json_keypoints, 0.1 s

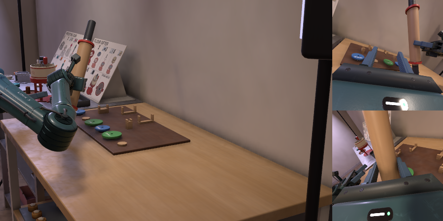R 489 -241 187, 89 39 -24, 36 -92 -17, 49. L 518 -61 122, 57 -79 23, -82 -53 20, 56. Base. Camera -820 -1267 508, 86 44 -25, 45 -89 0
{"right": {"points": [382.8, -288.1, 215.6, 477.0, -209.3, 192.7, 501.9, -273.0, 181.0]}, "left": {"points": [449.6, 33.8, 94.3, 486.7, -81.1, 129.5, 548.8, -40.8, 114.4]}, "base": [0.0, 0.0, 0.000]}

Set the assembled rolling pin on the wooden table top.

{"right": {"points": [361.0, -325.7, 213.3, 460.2, -261.9, 176.8, 474.5, -316.8, 165.6]}, "left": {"points": [449.6, 33.8, 94.3, 486.9, -81.1, 129.6, 549.0, -40.7, 114.4]}, "base": [0.0, -0.1, 0.000]}
